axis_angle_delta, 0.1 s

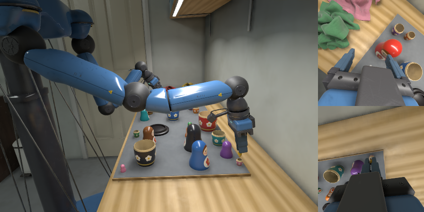R 756 -203 82, 17 0 -99, 1 -100 0, 8. L 461 436 135, 51 29 -81, 50 -87 0, 94. Base. Camera 498 -786 449, -4 95 -32, 100 3 -6

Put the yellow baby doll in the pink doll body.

right position: 0.0 0.1 -0.2; gripper: 0.6
left position: 0.0 0.0 0.0
base: 0.0 0.0 0.0
